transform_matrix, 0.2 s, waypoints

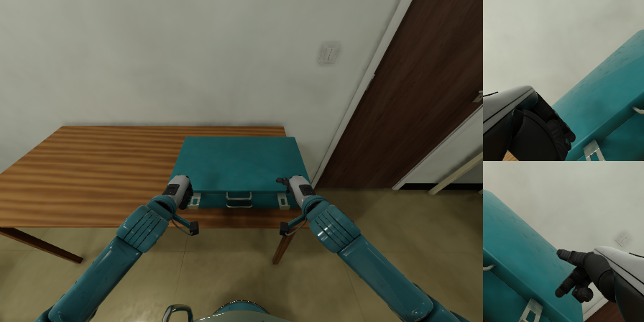R 434 -154 206, 37 5 -93, 93 1 37, 0, tips 52 87 90, 15 60 127, 6 44 74. L 435 166 209, 38 -5 -92, -93 -1 -38, 0, tips 21 -44 80, 18 -47 124, 6 -44 75. Base. Head 0 46. Camera 126 0 677, 70 0 -72, 0 -100 0
right matrix: -0.025 0.928 0.372 0.434 0.999 0.006 0.052 -0.154 0.046 0.373 -0.927 0.206; gripper: 0.000; thumb: 0.052 0.087 0.090; index: 0.015 0.060 0.127; middle: 0.006 0.044 0.074
left matrix: -0.010 -0.925 0.379 0.435 -0.999 -0.009 -0.048 0.166 0.047 -0.379 -0.924 0.209; gripper: 0.000; thumb: 0.021 -0.044 0.080; index: 0.018 -0.047 0.124; middle: 0.006 -0.044 0.075
base: 0.000 0.000 0.000
head: 0.000 0.797

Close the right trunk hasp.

right matrix: -0.025 0.928 0.372 0.434 0.999 0.006 0.052 -0.153 0.047 0.372 -0.927 0.206; thumb: 0.031 0.046 0.080; index: 0.011 0.052 0.125; middle: 0.006 0.043 0.074
left matrix: -0.012 -0.926 0.376 0.435 -0.999 -0.007 -0.050 0.166 0.049 -0.376 -0.925 0.208; index: 0.017 -0.048 0.125
head: 0.000 0.796
